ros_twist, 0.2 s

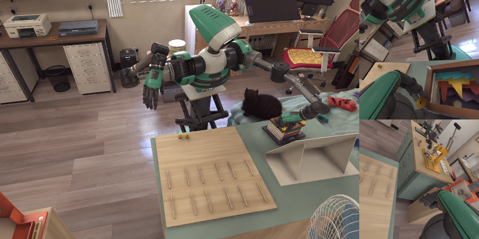R 328 -449 309, 0 0 -100, 76 -65 0, 96, tips 15 -12 123, 21 106 124, 4 106 125, -13 107 122, -28 104 102. L 580 161 100, 0 -1 -100, 85 52 -1, 17, tips 15 -31 124, 23 -63 125, 6 -63 125, -10 -43 56, -22 -42 51. Base. Camera 1133 -711 925, -68 32 -66, 42 91 0

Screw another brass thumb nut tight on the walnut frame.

right_twist: {linear: {x: 0.000, y: 0.000, z: 0.000}, angular: {x: 0.00, y: 0.00, z: 0.00}}
right_gripper: {position: 0.096}
right_thumb: {thumb_x: 0.000, thumb_y: 0.000, thumb_z: 0.000}
right_index: {index_x: 0.000, index_y: 0.000, index_z: 0.000}
right_middle: {middle_x: 0.000, middle_y: 0.000, middle_z: 0.000}
right_ring: {ring_x: 0.000, ring_y: 0.000, ring_z: 0.000}
right_little: {little_x: 0.000, little_y: 0.000, little_z: 0.000}
left_twist: {linear: {x: 0.002, y: -0.002, z: -0.001}, angular: {x: -0.01, y: 0.00, z: 0.11}}
left_gripper: {position: 0.002}
left_thumb: {thumb_x: 0.003, thumb_y: 0.038, thumb_z: 0.011}
left_index: {index_x: 0.001, index_y: -0.014, index_z: 0.000}
left_middle: {middle_x: 0.000, middle_y: -0.016, middle_z: 0.003}
left_ring: {ring_x: 0.000, ring_y: 0.000, ring_z: 0.000}
left_little: {little_x: 0.000, little_y: 0.000, little_z: 0.000}
cmd_vel: {linear: {x: 0.000, y: 0.000}, angular: {z: 0.00}}
